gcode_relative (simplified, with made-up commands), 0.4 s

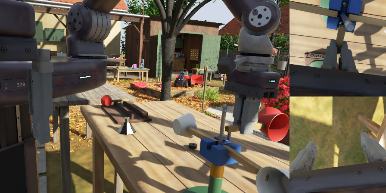R 317 -249 262, 0 0 -100, 39 92 0, 94. L 519 160 196, -2 -1 -100, -77 64 1, 11. Base. Camera 536 -349 349, -45 87 -21, 89 46 5

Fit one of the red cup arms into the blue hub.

T2 G91 G1 X-1.0 Y-1.2 Z-13.4 A0.0 B0.0 C0.0 S0.0
